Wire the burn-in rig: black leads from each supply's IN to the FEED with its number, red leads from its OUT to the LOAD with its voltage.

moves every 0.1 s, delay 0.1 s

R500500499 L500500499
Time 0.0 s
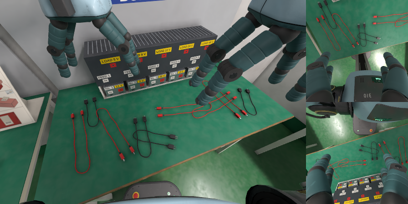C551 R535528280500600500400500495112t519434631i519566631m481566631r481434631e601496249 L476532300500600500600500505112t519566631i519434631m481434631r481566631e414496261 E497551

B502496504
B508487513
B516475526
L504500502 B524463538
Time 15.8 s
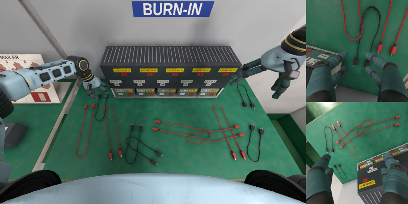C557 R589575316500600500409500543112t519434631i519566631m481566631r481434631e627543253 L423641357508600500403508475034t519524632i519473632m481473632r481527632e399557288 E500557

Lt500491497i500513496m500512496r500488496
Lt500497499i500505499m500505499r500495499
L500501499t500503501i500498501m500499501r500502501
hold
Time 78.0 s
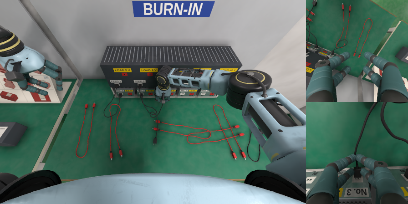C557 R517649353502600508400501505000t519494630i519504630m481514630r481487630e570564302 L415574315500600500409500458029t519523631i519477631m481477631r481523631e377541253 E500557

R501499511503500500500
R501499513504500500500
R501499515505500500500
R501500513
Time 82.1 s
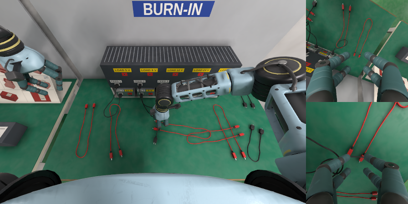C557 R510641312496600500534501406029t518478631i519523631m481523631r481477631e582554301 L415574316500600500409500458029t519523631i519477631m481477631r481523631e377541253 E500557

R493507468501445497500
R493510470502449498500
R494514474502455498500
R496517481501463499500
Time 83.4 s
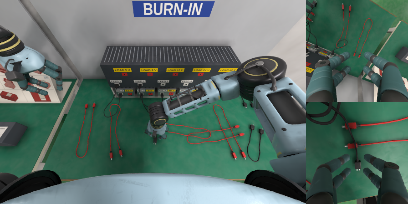C557 R507649299500600500596500471029t518478631i519523631m481523631r481477631e573555303 L415574316500600500409500458029t519523631i519477631m481477631r481523631e377541253 E500557

R503517499
R503520499
R502519499
R502515499
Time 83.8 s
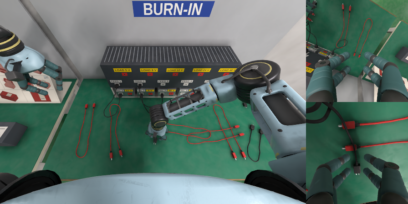C557 R508654299500600500596500471029t518478631i519523631m481523631r481477631e572558303 L415574316500600500409500458029t519523631i519477631m481477631r481523631e377541253 E500557

R501510499
hold
hold
hold
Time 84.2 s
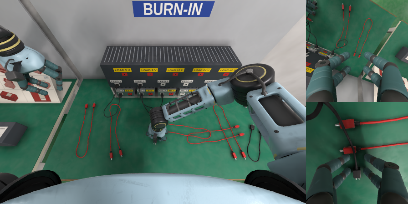C557 R508658299500600500596500471029t518478631i519523631m481523631r481477631e571560303 L415574316500600500409500458029t519523631i519477631m481477631r481523631e377541253 E500557

Rt500504500i500496500m500496500r500505500
hold
Rt500504500i500496500m500496500r500505500
Rt500504500i500496500m500496500r500505500
Rt500504500i500496500m500496500r500505499
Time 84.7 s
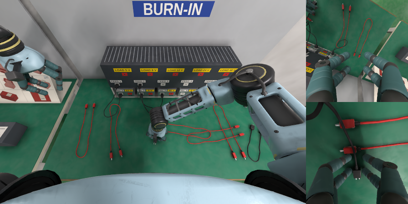C557 R508658299500600500596500471022t518481631i519520631m481519631r481481631e571560303 L415574316500600500409500458029t519523631i519477631m481477631r481523631e377541253 E500557

Rt500504500i500496500m500496500r500506499
Rt500504500i500496500m500496500r500506499
Rt500504500i500496500m500501500r500501500
Rt500504500i500496500r500499500
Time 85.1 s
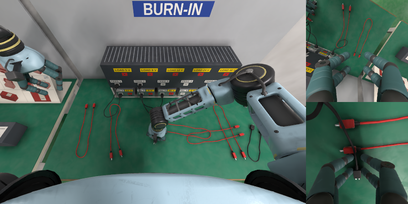C557 R508658299500600500596500471013t518486631i519515631m481516631r481484631e571560303 L415574316500600500409500458029t519523631i519477631m481477631r481523631e377541253 E500557

Rt500504500i500496500
Rt500504500i500496500
Rt500504500i500496500
Rt500505500i500496500
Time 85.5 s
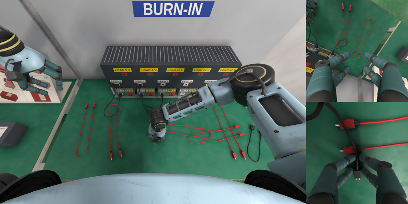C557 R508658299500600500596500471004t518491631i519511631m481518631r481483631e571560303 L415574316500600500409500458029t519523631i519477631m481477631r481523631e377541253 E500557

Rt500505500i500496500
Rt500506500i500500501
Rt500507499i500500499
Rt500510495i500486494m500487496r500513496
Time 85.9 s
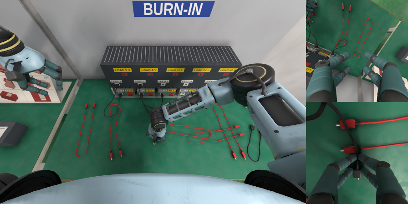C557 R508657299500600500596500471001t518493632i519510632m481518631r481483631e572560303 L415574316500600500409500458029t519523631i519477631m481477631r481523631e377541253 E500557

Rt500527482i500461472m500462477r500538477
Rt500537466i500449446m500449453r500550452
Rt500539461i500450437m500448443r500551442
Rt500538463i500451439m500449444r500551443
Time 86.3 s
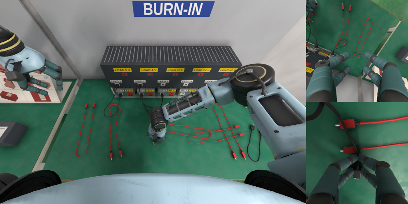C557 R508658299500600500596500471000t519497630i519507630m481515630r481486630e571560303 L415574316500600500409500458029t519523631i519477631m481477631r481523631e377541253 E500557

R501497499r500550444
R501494499
R501487499
R501481499
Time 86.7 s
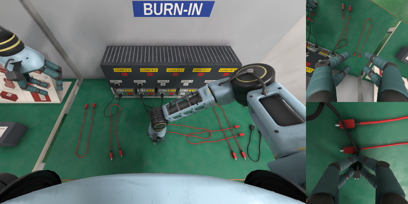C557 R508657299500600500596500471000t518497630i519506630m481514630r481487630e572560303 L415574316500600500409500458029t519523631i519477631m481477631r481523631e377541253 E500557

R501476500e503482502
R501475499e503483501 Le501496500
R501481499
hold
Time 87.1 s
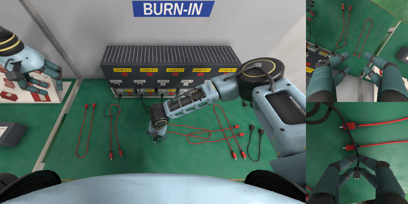C557 R508650299500600500596500471000t518497630i519506630m481514630r481487630e573555303 L415574316500600500409500458029t519523631i519477631m481477631r481523631e377541253 E500557

hold
L501499499
hold
hold
R502495505500509500500
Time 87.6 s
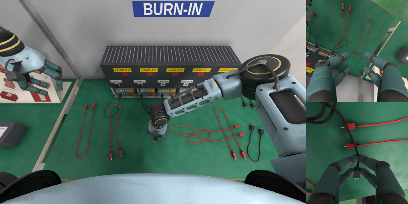C557 R508648299500600500596500471000t518498630i519507630m481514630r481487630e574554303 L415574316500600500409500458029t519523631i519477631m481477631r481523631e377541253 E500557

R504491512500518500500
R506486519500531500500
R507484523500539501500
R508483524499545501500
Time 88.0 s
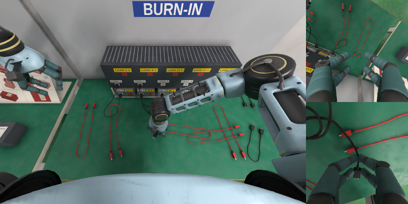C557 R509645303500600500587500450000t518498630i519507630m481514630r481487630e575553303 L415574316500600500409500458029t519523631i519477631m481477631r481523631e377541253 E500557

R508483523499548501500e514494497
R507484522499549501500
R507484521500549501500
R507485520500549501500
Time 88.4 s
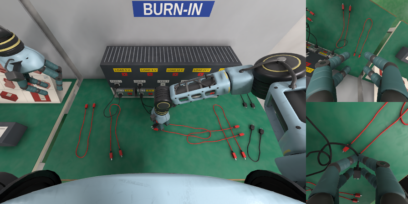C557 R511640311498600499549500413000t518498630i519507630m481514630r481487630e580552302 L415574316500600500409500458029t519523631i519477631m481477631r481523631e377541253 E500557

R507486519500549501500
R507486519500549501500e507495498
R506486519500549501500
R506486519500549501500
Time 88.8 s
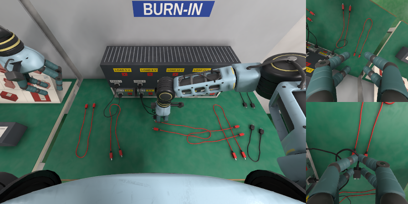C557 R513635317497600500495500400000t518498630i519507630m481514630r481487630e583551301 L415574316500600500409500458029t519523631i519477631m481477631r481523631e377541253 E500557

R506486519501549501500
R506486520501549501500
R506486521501548501500e501495500
R506487522501549502500e500494500
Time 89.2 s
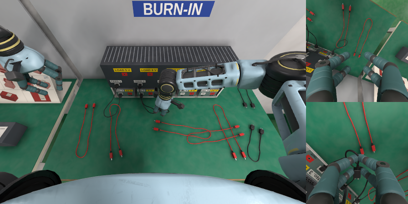C557 R515630324497600502443500418000t518498630i519507630m481514630r481487630e585550300 L415574316500600500409500458029t519523631i519477631m481477631r481523631e377541253 E500557

R506488524501549502500
R506489526501548501500
R506490528501546501500
R505492530501539500500
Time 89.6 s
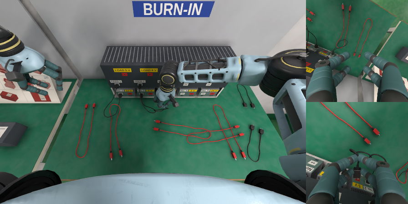C557 R516627332497600505409500459000t518498630i519507630m481514630r481487630e585548300 L415574316500600500409500458029t519523631i519477631m481477631r481523631e377541252 E500557

R504495531501531500500
R503499531501519500500
R503501529e485503505
R502502520
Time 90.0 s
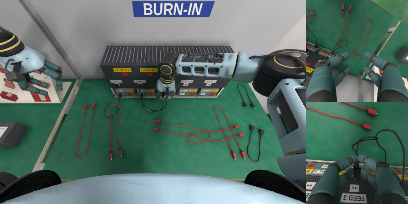C557 R517626343499600506400500492000t518498630i519507630m481514630r481487630e581549301 L415574316500600500409500458029t519523631i519477631m481477631r481523631e377541252 E500557

hold
hold
hold
hold
